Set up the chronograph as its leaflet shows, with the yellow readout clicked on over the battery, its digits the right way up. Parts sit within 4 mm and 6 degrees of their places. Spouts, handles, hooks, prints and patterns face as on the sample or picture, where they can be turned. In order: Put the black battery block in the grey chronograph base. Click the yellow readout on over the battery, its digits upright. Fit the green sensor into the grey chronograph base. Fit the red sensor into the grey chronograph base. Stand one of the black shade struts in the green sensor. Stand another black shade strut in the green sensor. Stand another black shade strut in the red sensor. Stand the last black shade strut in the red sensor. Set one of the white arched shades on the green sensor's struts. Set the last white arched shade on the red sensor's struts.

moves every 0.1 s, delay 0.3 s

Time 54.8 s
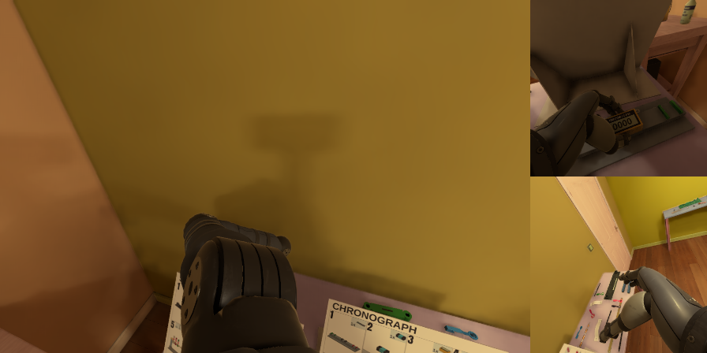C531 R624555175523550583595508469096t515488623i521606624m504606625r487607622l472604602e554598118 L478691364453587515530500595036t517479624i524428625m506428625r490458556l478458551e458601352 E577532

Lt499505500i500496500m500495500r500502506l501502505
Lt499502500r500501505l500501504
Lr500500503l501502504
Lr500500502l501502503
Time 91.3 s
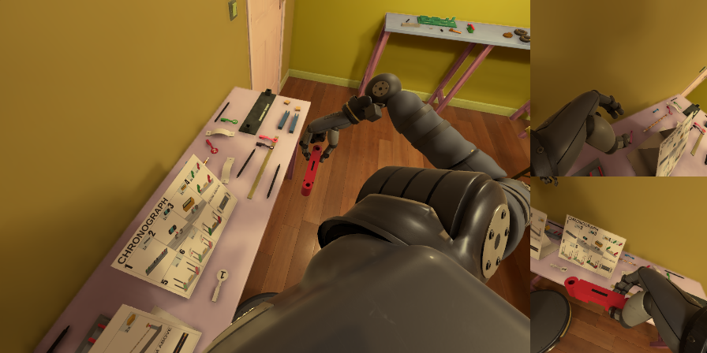C554 R532616353489594468406500533020t515527624i524563625m507563624r490542556l478541551e606589301 L372610255547558567582499442038t515480624i524427626m506427625r490460566l479461559e390536149 E460554

R499500500 B500500537
R499500500 L500500499 B500500543
B500500549
L500500499 B500500554
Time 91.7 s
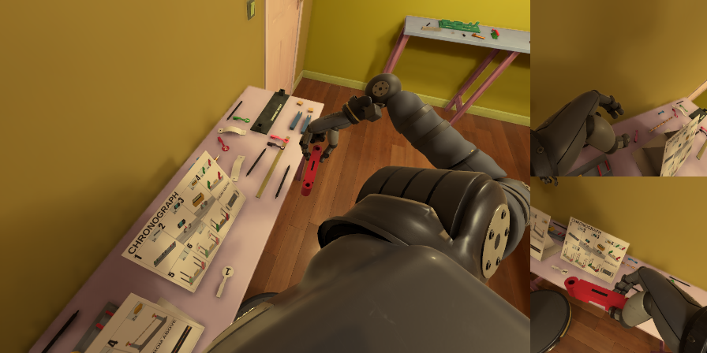C554 R532616353489594468406500533020t515527624i524563625m507563624r490542556l478541551e606589301 L372610255547558567582499442038t515480624i524427626m506427625r490460566l479461559e390536149 E460554

B500500559
R499499499 B500500564
Rt505535485i498482493m498482492r500501500 B500500568
B500500571
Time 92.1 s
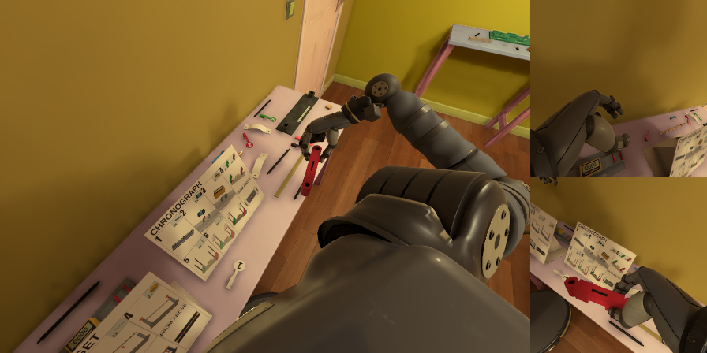C554 R532616353489594468406500533020t515527624i524563625m507563624r490542556l478541551e606589301 L372610254547558567582499442038t515480624i524427626m506427625r490460566l479461559e391536149 E460554

B500500574
L500500499 B500500577
B500500580
B500500582
